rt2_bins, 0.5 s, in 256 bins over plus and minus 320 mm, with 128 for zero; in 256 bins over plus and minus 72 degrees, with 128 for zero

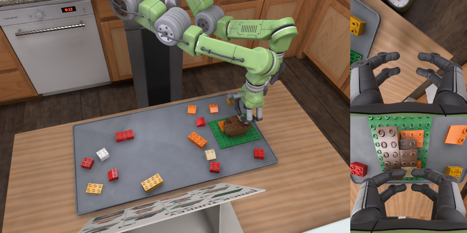R 475 248 55, 1 0 -100, -100 -8 -1, 9, tips 18 -13 129, 18 13 129, -18 13 131, -18 -13 130. L 332 387 55, 0 0 -100, -58 82 0, 33, tips 18 25 130, 18 -25 130, -18 -25 131, -18 25 130. Base. Camera 1042 -136 806, -63 13 -76, 20 98 0

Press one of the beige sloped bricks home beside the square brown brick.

0 129 128 134 128 128 128 250 128 129 127 128 126 127 128 126 127 128 130 127 128 128 128 128 128 128 187 128 128 128 128 128 128 128 128 128 128 128 128 128 128 128
